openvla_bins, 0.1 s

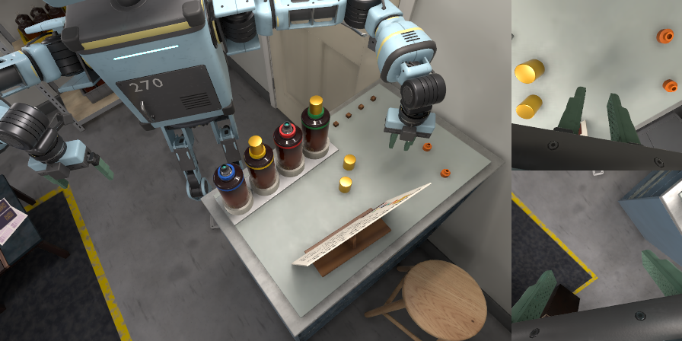R -425 21 790, 14 51 85, 98 -18 -5, 110. L 406 -73 893, 13 51 85, 95 18 -26, 29. Base. Camera 910, -14 -51 -85

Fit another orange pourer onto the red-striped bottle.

128 128 128 128 128 128 255 145 124 136 128 128 128 67 128 128 128
